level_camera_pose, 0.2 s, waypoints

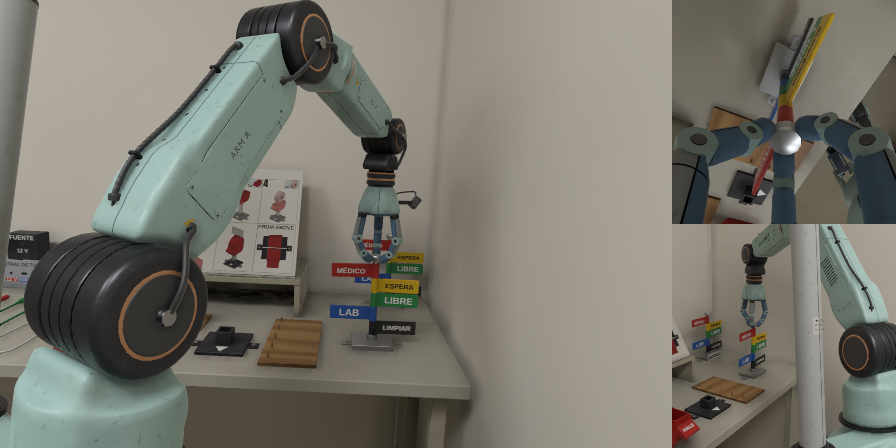R 94 205 879, -1 100 0, -13 0 -99, 18, tips 0 -16 145, 16 9 146, -15 8 146. Base. Camera 407, 1 16 99, 100 -4 0
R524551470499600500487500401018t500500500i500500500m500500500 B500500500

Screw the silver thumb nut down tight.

R524551470499600500476500403005t500502499i497498499m503499499
